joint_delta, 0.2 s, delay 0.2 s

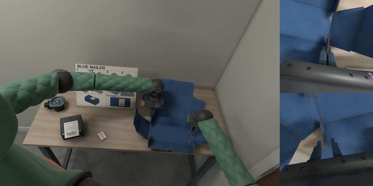R joints 26 53 -43 100 44 -57 23, 792 -395 943, 49 12 -86, -24 97 0, 28. L joints 60 9 -84 71 77 -85 74, 748 -151 919, -27 -6 -96, -23 97 0, 2. Torso joints 934. Base. Camera 65 -262 1882, 64 19 -75, 35 -93 7

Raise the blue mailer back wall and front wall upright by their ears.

R390601542621416615608500 L500501499503496503503498 B500500500
